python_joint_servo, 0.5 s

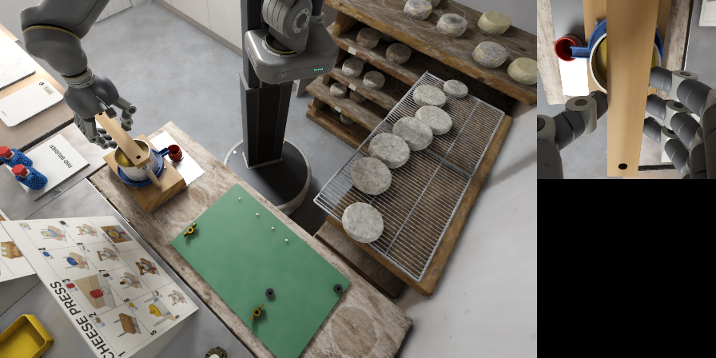R joints 68 33 -7 91 -12 64 -30, 242 -570 243, 2 -2 -100, 44 -90 2, 35, tips 0 -30 175, 30 28 178, 0 28 178, -30 28 178. Torso joints 906. Base. Camera 827 -331 856, -44 19 -88, 31 95 5
arm.servo_j([1.180, 0.579, -0.120, 1.588, -0.208, 1.122, -0.525])
arm.gripper.move(0.035)
arm.move_thumb(0.000, -0.030, 0.175)
arm.move_index(0.030, 0.028, 0.178)
arm.move_middle(0.000, 0.028, 0.178)
arm.move_ring(-0.030, 0.028, 0.178)
torso.move(0.906)
base.move(0.000, 0.000, 0.000)

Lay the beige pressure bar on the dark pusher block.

arm.servo_j([1.180, 0.595, -0.118, 1.599, -0.194, 1.089, -0.517])
arm.gripper.move(0.020)
arm.move_thumb(0.000, -0.014, 0.171)
arm.move_index(0.030, 0.018, 0.176)
arm.move_middle(0.000, 0.018, 0.175)
arm.move_ring(-0.030, 0.018, 0.175)
